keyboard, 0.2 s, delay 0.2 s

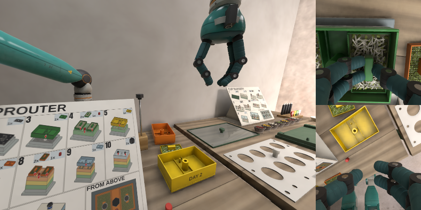R 146 -11 270, 0 100 0, 99 0 -13, 15, tips 0 -16 145, 12 16 146, -12 15 147. L -302 216 420, -2 100 0, 91 2 42, 7, tips 0 13 145, 12 -12 146, -12 -11 146. Base. Camera 313, 0 20 98, 100 0 0

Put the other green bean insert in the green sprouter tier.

L> f1 z5 thumb 0 16 6 index 0 -13 4 middle 0 -16 6
